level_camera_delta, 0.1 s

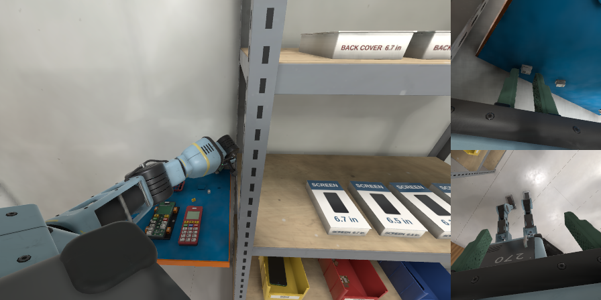R 224 190 -37, 0 100 -1, 78 0 -63, 110. L -41 525 680, -23 86 46, -90 -1 -43, 23. Base. Head 39 32. Camera 548, 0 52 85, 100 0 0

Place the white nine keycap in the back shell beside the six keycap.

R500500500 L500503500500500500500 B500500500
